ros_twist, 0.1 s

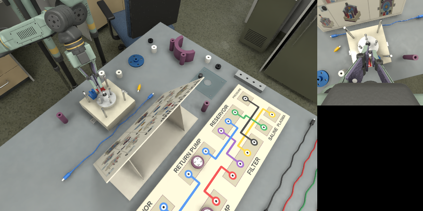R 642 -204 138, 50 -11 -86, -23 -97 0, 6. Base. Camera 1098 -389 783, -29 37 -88, 75 66 3

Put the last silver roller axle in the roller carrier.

twist: {linear: {x: 0.000, y: 0.000, z: -0.031}, angular: {x: 0.00, y: 0.00, z: 0.00}}
gripper: {position: 0.000}
cmd_vel: {linear: {x: 0.000, y: 0.000}, angular: {z: 0.00}}
